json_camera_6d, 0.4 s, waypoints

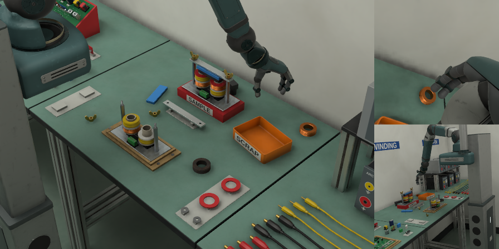R 242 -98 1684, -2 76 65, 95 -18 24, 59, tips 16 10 124, 23 84 125, 7 84 125. Base. Camera 1136, -1 -78 -62
{"arm": {"position": [0.242, -0.098, 1.684], "rotation": [-0.303, -0.619, 0.725, 0.953, -0.184, 0.242], "gripper": 0.059, "thumb": [0.016, 0.010, 0.124], "index": [0.023, 0.084, 0.125], "middle": [0.007, 0.084, 0.125]}, "base": [0.000, 0.000, 0.000]}

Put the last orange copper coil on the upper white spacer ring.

{"arm": {"position": [0.375, -0.082, 1.704], "rotation": [-0.300, -0.592, 0.748, 0.954, -0.194, 0.229], "gripper": 0.059, "thumb": [0.016, 0.010, 0.124], "index": [0.023, 0.084, 0.125], "middle": [0.007, 0.084, 0.125]}, "base": [0.000, 0.000, 0.000]}
